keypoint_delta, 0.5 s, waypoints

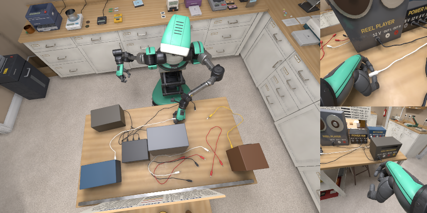R -317 969 709, 44 87 -20, -41 0 -91, 14, tips 17 26 107, 17 67 108, 6 44 74, -10 41 66, -21 39 59. L 53 1113 403, -43 90 -1, -8 -3 100, 5, tips 18 -32 106, 18 -59 108, 6 -45 63, -10 -42 56, -22 -41 51. Base. Camera 1110, -5 90 43, 100 5 0

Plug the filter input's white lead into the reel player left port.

R585526411505499518510499507i500500500m500500500r500500500l500500500 L517467515497499507501499488t499506500i499492500m500502511r500502508l500502506 B500500500
